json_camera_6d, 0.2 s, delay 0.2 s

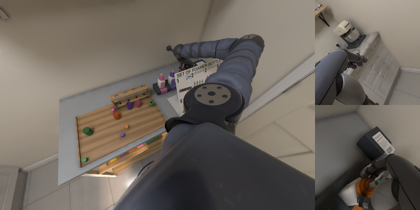R 193 -263 805, 0 57 82, 73 -56 38, 34, tips 15 23 124, 24 71 125, 6 72 125, -10 42 56, -22 42 51. L -553 336 152, -33 46 83, 90 41 13, 96, tips 15 12 123, 21 -106 124, 4 -106 125, -13 -107 122, -28 -104 102. Base. Head -54 55. Camera 633, 0 -57 -82
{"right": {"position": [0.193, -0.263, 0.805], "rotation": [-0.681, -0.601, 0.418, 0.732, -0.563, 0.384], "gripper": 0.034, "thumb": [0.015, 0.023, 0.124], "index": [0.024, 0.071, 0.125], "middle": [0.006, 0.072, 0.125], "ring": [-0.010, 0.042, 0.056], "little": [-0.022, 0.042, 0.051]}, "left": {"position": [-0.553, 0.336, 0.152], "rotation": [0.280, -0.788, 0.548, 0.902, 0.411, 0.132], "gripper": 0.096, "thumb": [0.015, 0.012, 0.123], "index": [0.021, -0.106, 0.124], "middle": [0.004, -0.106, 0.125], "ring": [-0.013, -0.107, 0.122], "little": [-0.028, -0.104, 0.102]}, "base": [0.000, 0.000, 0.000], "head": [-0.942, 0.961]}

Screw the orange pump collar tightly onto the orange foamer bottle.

{"right": {"position": [0.193, -0.263, 0.805], "rotation": [-0.430, -0.738, 0.520, 0.903, -0.354, 0.244], "gripper": 0.019, "thumb": [0.018, 0.045, 0.118], "index": [0.023, 0.060, 0.122], "middle": [0.006, 0.061, 0.122], "ring": [-0.011, 0.044, 0.055], "little": [-0.021, 0.042, 0.051]}, "left": {"position": [-0.553, 0.336, 0.153], "rotation": [0.280, -0.788, 0.548, 0.902, 0.411, 0.131], "gripper": 0.096, "thumb": [0.015, 0.012, 0.123], "index": [0.021, -0.106, 0.124], "middle": [0.004, -0.106, 0.125], "ring": [-0.013, -0.107, 0.122], "little": [-0.028, -0.104, 0.102]}, "base": [0.000, 0.000, 0.000], "head": [-0.941, 0.961]}
